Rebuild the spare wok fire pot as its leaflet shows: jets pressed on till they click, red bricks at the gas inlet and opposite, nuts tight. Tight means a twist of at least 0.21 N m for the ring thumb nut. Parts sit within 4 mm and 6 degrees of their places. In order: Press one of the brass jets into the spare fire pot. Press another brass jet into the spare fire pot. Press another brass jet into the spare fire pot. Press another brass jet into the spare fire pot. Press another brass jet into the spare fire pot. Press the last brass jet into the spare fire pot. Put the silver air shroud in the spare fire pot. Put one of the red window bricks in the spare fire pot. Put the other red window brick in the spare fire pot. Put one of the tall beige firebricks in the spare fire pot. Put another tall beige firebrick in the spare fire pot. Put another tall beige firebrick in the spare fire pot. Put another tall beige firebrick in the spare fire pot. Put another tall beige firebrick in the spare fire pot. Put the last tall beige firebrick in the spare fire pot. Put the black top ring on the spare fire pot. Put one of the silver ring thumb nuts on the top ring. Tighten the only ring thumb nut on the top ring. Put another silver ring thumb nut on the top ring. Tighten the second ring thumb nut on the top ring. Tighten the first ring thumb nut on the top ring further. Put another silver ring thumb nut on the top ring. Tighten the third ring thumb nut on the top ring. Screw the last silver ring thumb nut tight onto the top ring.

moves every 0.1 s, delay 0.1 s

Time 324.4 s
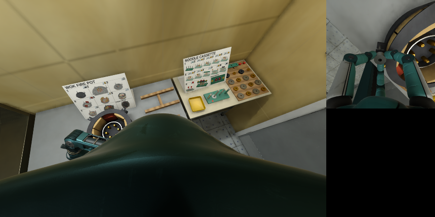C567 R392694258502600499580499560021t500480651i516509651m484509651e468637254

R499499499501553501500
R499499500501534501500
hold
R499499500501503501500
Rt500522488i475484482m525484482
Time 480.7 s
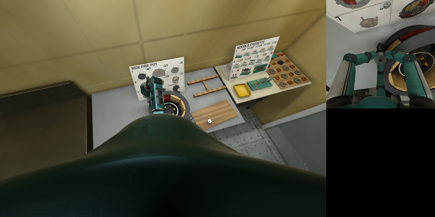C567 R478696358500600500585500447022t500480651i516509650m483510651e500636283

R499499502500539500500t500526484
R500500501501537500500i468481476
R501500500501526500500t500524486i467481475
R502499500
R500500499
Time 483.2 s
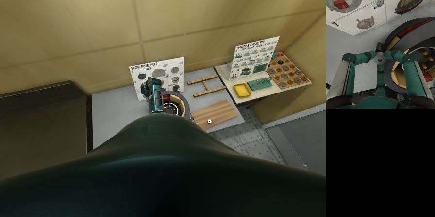C567 R478696358500600499577499436021t500479651i515509650m485509651e499637281

R498498503501538500500t500527485m530482476
R498498504501527500500m529483476
Ri469482477m529482476
hold
hold
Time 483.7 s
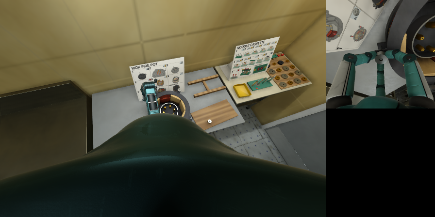C567 R478696358500600499538500408021t500480650i518511651m486508650e498639277

R502499502501500500500t500514493i480488489m517490489
R502499502501499500500t500501499i498499499m502499499
R502499501500499500500t500499500i501500500m499500500
R502499501500495500500t500499500
R501500501500477500500t500499500i501501500m500500499
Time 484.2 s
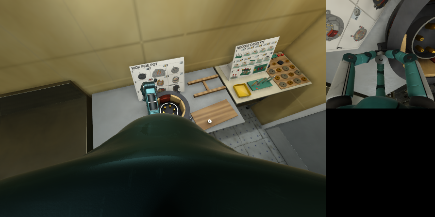C567 R477695358500600500540500408025t500478651i519511651m484510651e498639278

R501500500500458500500t500498500i502501500m500500499
R502500500500446500500t500494500i505503500m493504500
R501500501500445500500t500499501i500500501m497502501
R500500501500464501500t500506501i494497501
R499500500t500509501i492495501m498501501
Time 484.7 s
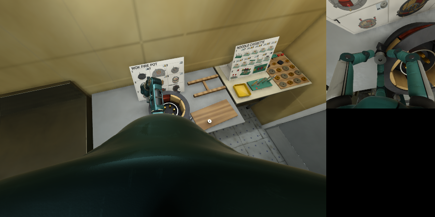C567 R478695358501600500590499456035t500474651i523513651m478512651e500636285

R499500499500500501500t500510500i490494500
R500500499500505500500t500501499i498499498m504498499
R501501498499517500500t500511494i485491490m518490492
R501501498499529500500t500521486i472484478m530483481
R500500499500537500500t500527483i467481473m533481476
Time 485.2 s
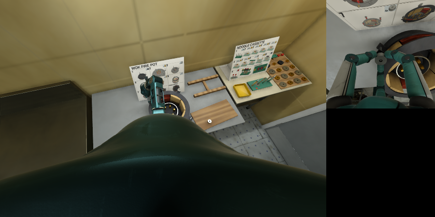C567 R478695358500600500590500457024t500480652i517510652m481511651e500635285

R500499498500539500500t500525484i469482475
R499499497500540500500t500524486
R498499498501538500500t500525485i470483477
R498499501501527500500t500528484m530483478
Ri468481476
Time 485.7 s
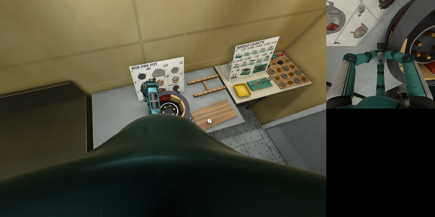C567 R477696358500600500547500412022t500480651i517510651m484509650e498639278

hold
hold
hold
Rt500521488i472483481m523487484
Rt500508496i488493494m510495495
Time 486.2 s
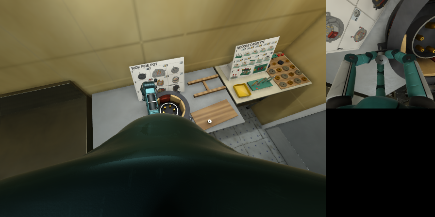C567 R477695358500600500538500408021t500482651i518510651m484509650e498639277

R502498500t500499500i500500501m500500501
R501497499t500499500i501500500m499500500
R501496499500500500500t500499500i502501500m500500499
R500493500500497500500t500499500m500500499
R500487500500496500500t500496500i504502500m496502500
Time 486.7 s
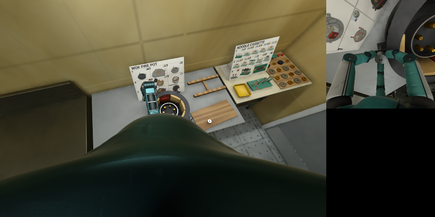C567 R477695358500600500538500407027t500478652i519511652m482511651e498639277

R501484500500496500500i502501500m497502500
R505488498t500492501i507504501m493504501
R512494496500501500500m494504501
R522498493500505500500t500495500m495503501
R532498489500508500500t500498500
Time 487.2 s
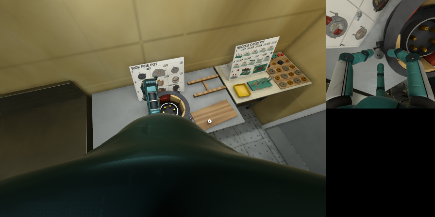C567 R480689357500600500542500409042t500470652i525515652m475514652e499639277

R543496485500511500500t500499500
R550495483500513500500i501501500
R554495482500513500500
R555495482500513500500
R554495482499513499500
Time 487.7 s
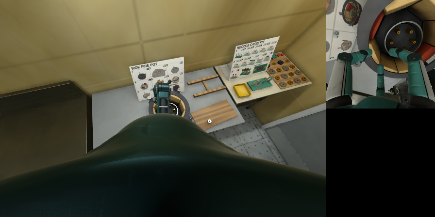C567 R499687351499600501526501403046t500468652i527516652m473516652e505642268

R554495482499514499500
R555496482499514499500
R555498482500513499500
R554501482500513499500
R554505482500513500500
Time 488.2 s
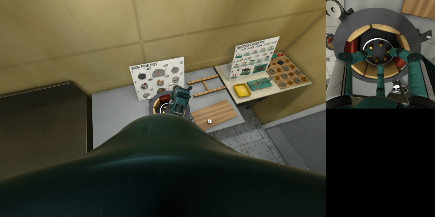C567 R531685341500600500499500400047t500468652i528516652m473516652e510644262

R554510483499514500500
R553512483499514499500
R553514483500513499500
R553515482500513499500
R553515482500513499500
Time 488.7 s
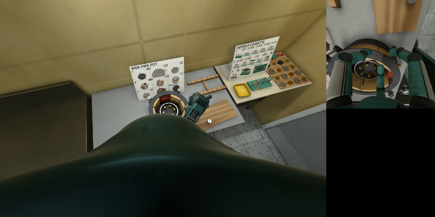C567 R559690331499600500475500403047t500468652i528516652m473516652e516643261

R553515482500514499500
R552515483500513499500
R549516484500512499500
R542520486500511499500
R534524489500509499500
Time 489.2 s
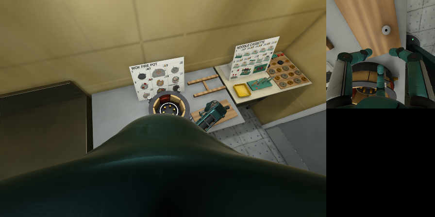C567 R586698322499600500453500412047t500468652i528516652m473516652e527640264

R522526493500506499500
R513524496500503499500
R505519498
R501513500
hold
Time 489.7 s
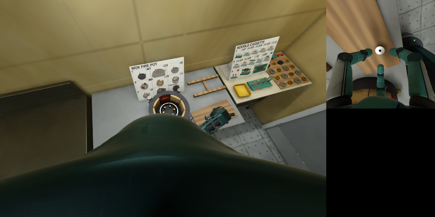C567 R597710319499600500445500417047t500468652i528516652m473516652e535637267

hold
hold
hold
hold
R500505500
R500511501
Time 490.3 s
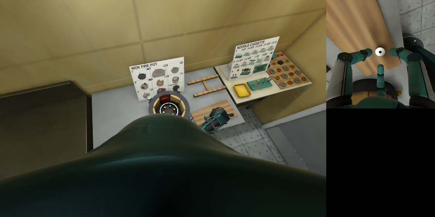C567 R597711319500600500445500417047t500468652i528516652m473516652e535637267

R500517501
R500521501499500499500t500502500i498499500m502499500
R499519500t500508500i493496500m506496500
R500512500t500512500i490494500m510494500
R500505500t500512500i489494500m510494500
